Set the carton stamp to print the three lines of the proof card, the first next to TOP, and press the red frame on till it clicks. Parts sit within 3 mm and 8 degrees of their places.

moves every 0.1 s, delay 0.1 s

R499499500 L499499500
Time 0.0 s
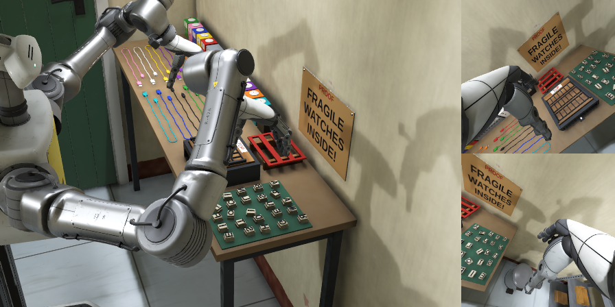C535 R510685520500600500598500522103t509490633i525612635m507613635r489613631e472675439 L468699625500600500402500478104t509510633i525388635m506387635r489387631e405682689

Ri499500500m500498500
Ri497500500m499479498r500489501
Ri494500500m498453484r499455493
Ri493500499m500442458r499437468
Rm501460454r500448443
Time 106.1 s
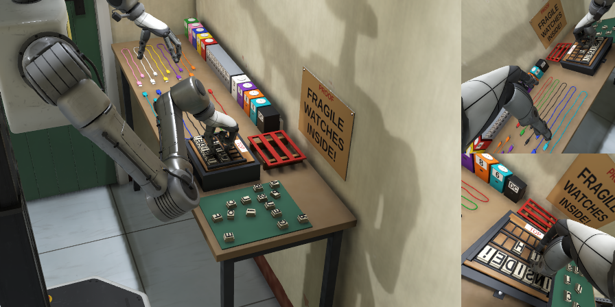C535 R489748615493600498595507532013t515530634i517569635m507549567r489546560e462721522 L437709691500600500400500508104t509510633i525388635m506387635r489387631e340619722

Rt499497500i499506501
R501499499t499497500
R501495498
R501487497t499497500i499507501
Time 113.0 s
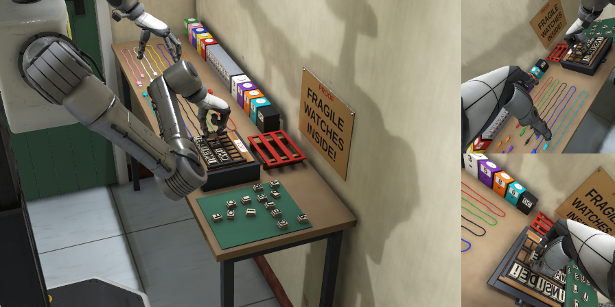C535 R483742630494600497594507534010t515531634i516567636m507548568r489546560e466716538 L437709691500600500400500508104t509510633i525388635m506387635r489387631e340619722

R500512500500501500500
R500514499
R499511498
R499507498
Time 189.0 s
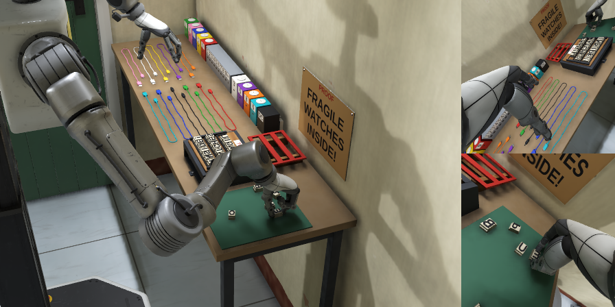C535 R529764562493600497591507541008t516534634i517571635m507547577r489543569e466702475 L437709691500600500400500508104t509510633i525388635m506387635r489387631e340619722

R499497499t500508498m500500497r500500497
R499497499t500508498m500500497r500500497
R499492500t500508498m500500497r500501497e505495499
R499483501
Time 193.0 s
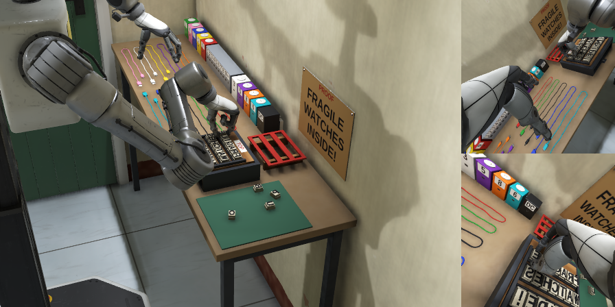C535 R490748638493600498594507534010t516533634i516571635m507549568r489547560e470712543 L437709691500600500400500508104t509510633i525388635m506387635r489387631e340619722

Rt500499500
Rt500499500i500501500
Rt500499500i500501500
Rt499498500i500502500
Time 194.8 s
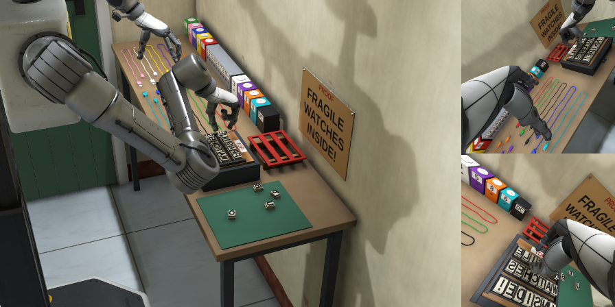C535 R491736628496600499594504534017t515527634i517574635m507547574r489545565e473710536 L437709691500600500400500508104t509510633i525388635m506387635r489387631e340619722

R503474463r500499505
R503477465500500498500
R502482468m500501502r500500502
R501489476
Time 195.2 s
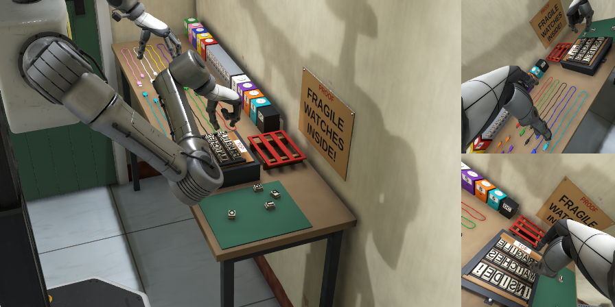C535 R492726614500600500594500535016t515527634i517574635m507545577r489544570e476710525 L437709691500600500400500508104t509510633i525388635m506387635r489387631e340619722

R500495487m500501502
R500498495
Rm500501502
hold
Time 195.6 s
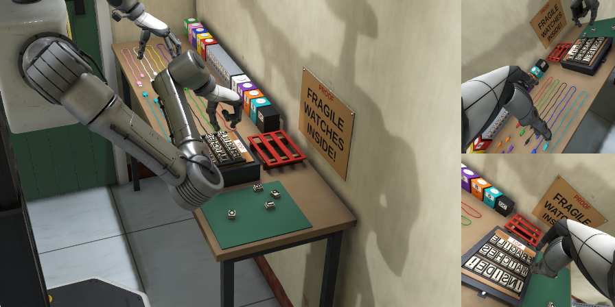C535 R492724610500600500594500535017t515527634i517574635m507546579r489544572e476709520 L437709691500600500400500508104t509510633i525388635m506387635r489387631e340619722

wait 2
Rt500498501i500504501
Rt497483502i500522499m499503509r500500506
Rt494461498i502546491m497527534r498511530
Rt493448488i506552483m497569539r496552549
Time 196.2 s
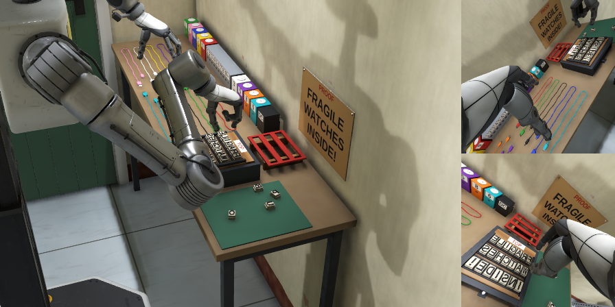C535 R492724610500600500594501534021t514525634i517577636m507547581r489544572e476709520 L437709691500600500400500508104t509510633i525388635m506387635r489387631e340619722

Rt494455482i508541481m500583521r497586533
Rt497472483i506524484m502560499r500579507
Rm502527493r503544490
Rm501513493r503518491
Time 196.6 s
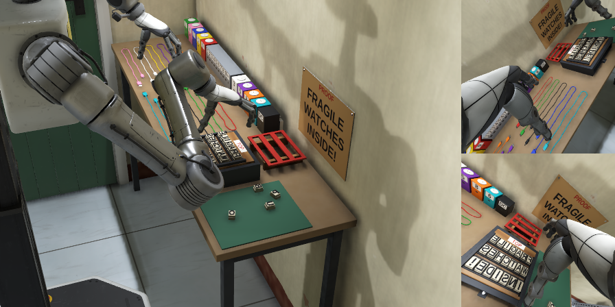C535 R492724610499600500594501535103t506470623i524638616m505629619r486623619e476709520 L437709691500600500400500508104t509510633i525388635m506387635r489387631e340619722

Rt500497496r501510493
Rt500502502i500500501m500502501r500502500
R502499501t501509508i500496504m500495506r500495505
R507500504t501511509i500492507m500491509r500490509
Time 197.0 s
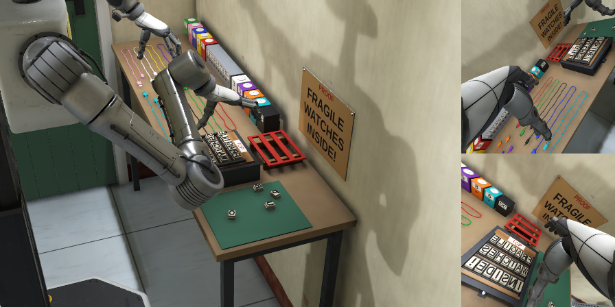C535 R492724610500600500594501535103t506462616i525642612m506642613r488642610e476709520 L437709691500600500400500508104t509510633i525388635m506387635r489387631e340619722

R511500508t501509506i500490509m500489509r500489509
R515501510i500490509m500489508r500490508e507493507
R518503512501500499500i500490508m500494504r500495504e507492507
R520506514t500501501i500495504m500496503r500497503e507493508
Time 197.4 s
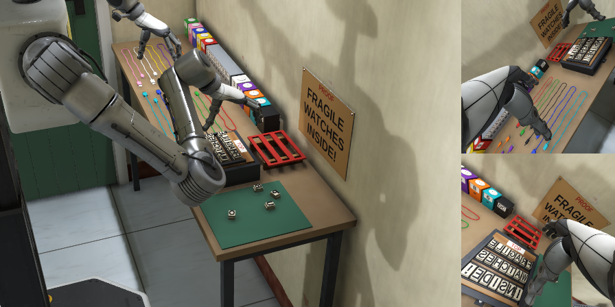C535 R497724613499600500594501535103t507473625i525632622m506629625r489629621e478708522 L437709691500600500400500508104t509510633i525388635m506387635r489387631e340619722

R522508516i500496503
R524511517
R526515518t500501500
R526518519t500502500
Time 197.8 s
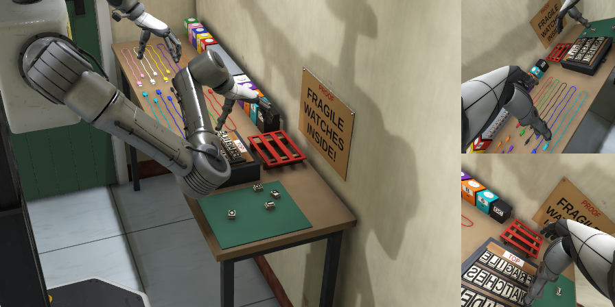C535 R506728620500600500594500535103t507475626i524625627m506625628r489626624e480705526 L437709691500600500400500508104t509510633i525388635m506387635r489387631e340619722

R526521519t499502501i500498501m500499500
R526524519t500501500i501500500m501500500
R525526518t500501500i500501500e501496516
R523527516e500496516
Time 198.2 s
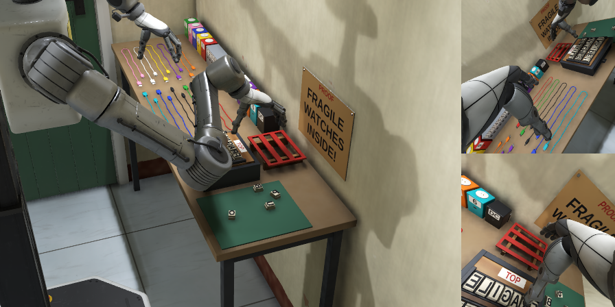C535 R516736627499600500594501535103t507476627i525624628m506625628r489626624e480704533 L437709691500600500400500508104t509510633i525388635m506387635r489387631e340619722

R520525514e498497517
R518524512m499500500e497499517
R514521511e497499516
R511518508
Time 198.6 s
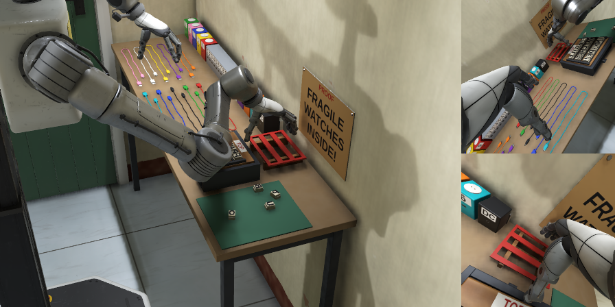C535 R526748635499600500594501535103t507478627i525625627m507625628r489626624e480702539 L437709691500600500400500508104t509510633i525388635m506387635r489387631e340619722

R507511505
hold
hold
hold
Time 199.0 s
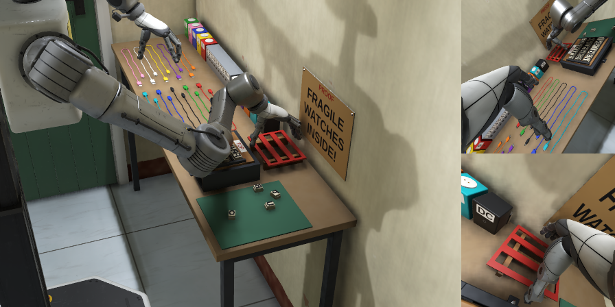C535 R530753638500600500594500535103t507478627i525625627m506625628r489626624e479702543 L437709691500600500400500508104t509510633i525388635m506387635r489387631e340619722

R503505500
R506511502
R504516502
R501517500
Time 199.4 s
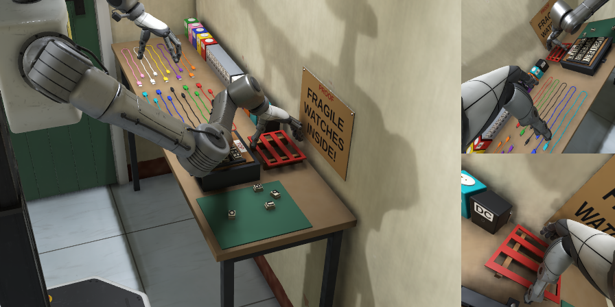C535 R531756638500600500594500535103t507478627i525625627m506624628r489626624e479702544 L437709691500600500400500508104t509510633i525388635m506387635r489387631e340619722

R500513499m501503499
hold
Rm501502500
hold
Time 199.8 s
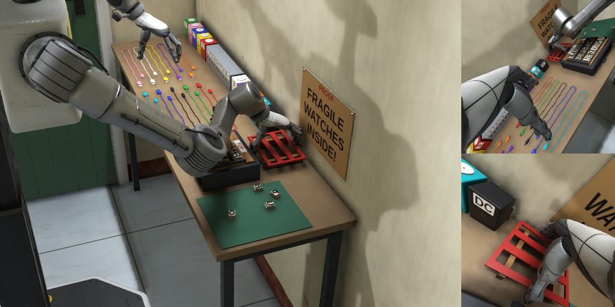C535 R531761639500600500594500534103t507478627i525625627m506624628r489626624e477704545 L437709691500600500400500508104t509510633i525388635m506387635r489387631e340619722

Rt500501500i500496502m500499501r500497502
Rt501504502i500493504m500495503r500494504
Rm500494504r500494504
Rt500504501i500495503m500494503r500494503
Rt500497499i501500500m500494503r500494503
